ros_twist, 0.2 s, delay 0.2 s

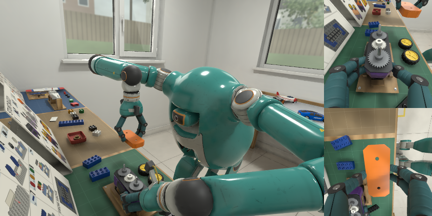R 375 -58 920, -1 0 -100, -100 0 1, 47, tips 0 -32 145, 12 31 146, -12 31 146. L 476 155 856, 0 -82 -58, -100 1 -1, 45, tips 0 32 145, 12 -31 146, -12 -30 146. Base. Camera 710 515 1255, -61 -73 -31, -78 63 6

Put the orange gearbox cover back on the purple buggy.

right_twist: {linear: {x: 0.117, y: 0.201, z: 0.020}, angular: {x: 0.00, y: 0.00, z: 0.00}}
right_gripper: {position: 0.032}
right_thumb: {thumb_x: 0.000, thumb_y: 0.000, thumb_z: 0.000}
right_index: {index_x: 0.000, index_y: 0.000, index_z: 0.000}
right_middle: {middle_x: 0.000, middle_y: 0.000, middle_z: 0.000}
left_twist: {linear: {x: 0.000, y: 0.000, z: 0.000}, angular: {x: 0.00, y: 0.00, z: 0.00}}
left_gripper: {position: 0.030}
left_thumb: {thumb_x: 0.000, thumb_y: 0.000, thumb_z: 0.000}
left_index: {index_x: 0.000, index_y: 0.000, index_z: 0.000}
left_middle: {middle_x: 0.000, middle_y: 0.000, middle_z: 0.000}
cmd_vel: {linear: {x: 0.000, y: 0.000}, angular: {z: 0.00}}
